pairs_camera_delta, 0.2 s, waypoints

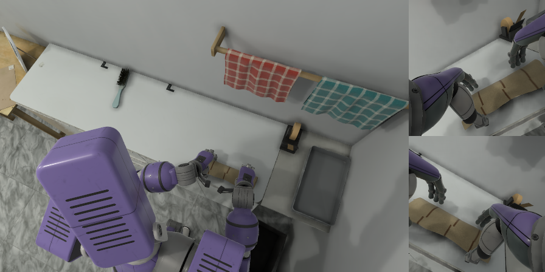R 152 184 1120, -5 33 94, 40 -86 32, 73, tips 15 2 125, 21 90 126, 4 91 126, -13 91 122. L 26 136 1150, 20 42 88, -40 86 -32, 73, tips 15 -3 124, 21 -91 126, 4 -91 125, -13 -91 122. Base. Camera 1965, -8 -36 -93

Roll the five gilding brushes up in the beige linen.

R: position x=+4 y=+3 z=+24 rotation rx=+0.1 ry=+0.1 rz=+0.0 grip=-1 thumb thumb_x=+0 thumb_y=+0 thumb_z=+0 index index_x=+0 index_y=-1 index_z=+0 middle middle_x=+0 middle_y=-1 middle_z=+0 ring ring_x=+0 ring_y=+0 ring_z=+0 | L: position x=+5 y=+2 z=+24 rotation rx=+0.2 ry=+0.0 rz=-0.1 grip=+1 thumb thumb_x=+0 thumb_y=+0 thumb_z=+0 index index_x=+0 index_y=+0 index_z=+0 ring ring_x=+0 ring_y=+1 ring_z=+0 | base forward=+0 left=+0 turn_left=+0.0
